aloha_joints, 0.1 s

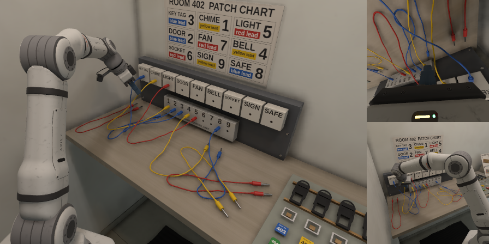R joints -14 25 83 -31 61 75, 682 58 154, 33 -38 -86, 75 67 0, 0. Torso joints 361. Camera -184 -403 608, 81 23 -53, 29 -96 2
[-0.253, 0.434, 1.457, -0.539, 1.059, 1.318, 0.00, 0.361]

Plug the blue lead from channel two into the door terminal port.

[-0.234, 0.434, 1.496, -0.554, 1.002, 1.313, 0.00, 0.361]
